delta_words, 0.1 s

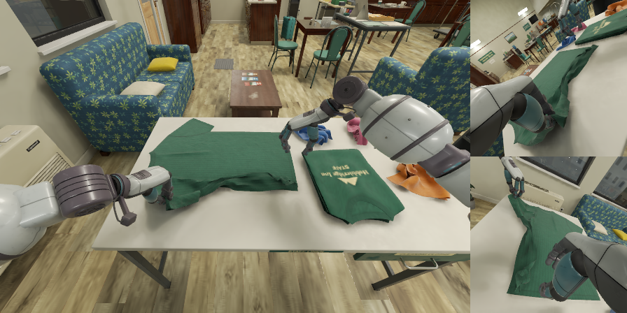R 235 484 523, 1 99 -15, -93 6 35, 45, tips 22 25 154, 30 91 154, 6 91 154. L -225 519 333, 1 99 12, -46 11 -88, 0, tips 21 -47 154, 30 -65 156, 6 -62 154. Base. Head 0 45. Camera 1435, 0 71 71, 100 0 0

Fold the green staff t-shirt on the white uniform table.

R right 0 open 1t500500500i500501500m500500499 L left 2 down 12 near 10 tipnear 1 cw 1 open 1t502484495i499512496m500503499 B500500500
